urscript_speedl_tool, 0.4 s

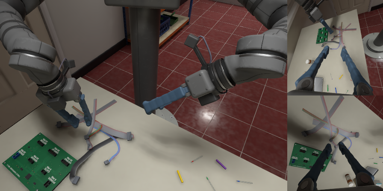R -200 491 374, 18 98 5, 98 -18 2, 27. L 28 374 337, -73 66 15, 56 47 68, 44. Camera 593, -1 71 70, 100 1 0

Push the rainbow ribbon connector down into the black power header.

speedl(in_tool([0.005, -0.020, 0.105, 0.30, 0.01, -0.71]), a=5) # right
rq_move(201) # right
speedl(in_tool([0.000, 0.000, 0.000, 0.00, 0.00, 0.00]), a=5) # left
rq_move(164) # left
